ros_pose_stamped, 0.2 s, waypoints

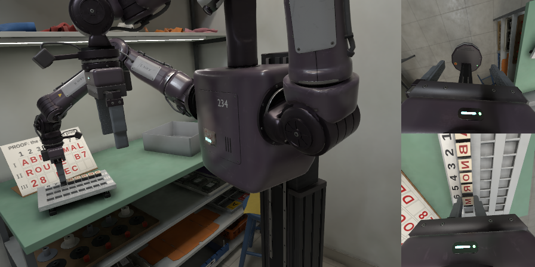R 486 -553 83, -1 2 -100, -5 100 3, 26. L 375 8 344, 0 0 -100, 0 -100 0, 110. Base. Camera 465 516 469, -46 -84 -27, -86 50 -8
right_pose: {position: {x: 0.4861, y: -0.5531, z: 0.0832}, orientation: {x: 0.025, y: -1.000, z: -0.013, w: 0.004}}
right_gripper: {position: 0.0255}
left_pose: {position: {x: 0.3750, y: 0.0076, z: 0.3436}, orientation: {x: -1.000, y: 0.000, z: 0.001, w: 0.001}}
left_gripper: {position: 0.1100}
base: {forward: 0.0000, left: 0.0000, turn_left: 0.000}

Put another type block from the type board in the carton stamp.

right_pose: {position: {x: 0.4859, y: -0.5536, z: 0.0711}, orientation: {x: 0.025, y: -1.000, z: -0.012, w: 0.003}}
right_gripper: {position: 0.0195}
left_pose: {position: {x: 0.3751, y: 0.0072, z: 0.3433}, orientation: {x: -1.000, y: 0.000, z: 0.001, w: 0.000}}
base: {forward: 0.0000, left: -0.0001, turn_left: -0.001}
